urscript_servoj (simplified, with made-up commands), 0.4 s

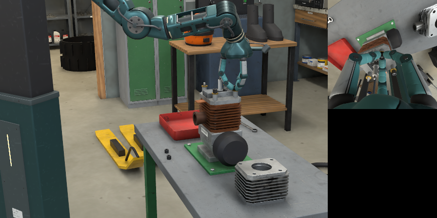R joints 66 41 62 35 -83 119, 360 -470 257, -1 0 -100, -100 5 1, 8, tips 0 -13 150, 9 5 151, -12 7 151. Torso joints 828. Base. Camera -1029 -1163 664, 78 55 -30, 57 -82 -3
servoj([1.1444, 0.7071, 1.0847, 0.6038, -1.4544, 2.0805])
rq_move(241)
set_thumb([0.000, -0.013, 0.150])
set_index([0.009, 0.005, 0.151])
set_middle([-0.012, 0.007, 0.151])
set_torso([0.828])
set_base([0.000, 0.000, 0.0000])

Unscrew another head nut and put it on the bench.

servoj([1.1526, 0.7247, 1.0499, 0.6389, -1.4891, 1.9955])
rq_move(238)
set_thumb([0.000, -0.014, 0.150])
set_index([0.010, 0.005, 0.151])
set_middle([-0.013, 0.007, 0.151])
set_base([0.000, 0.000, 0.0001])
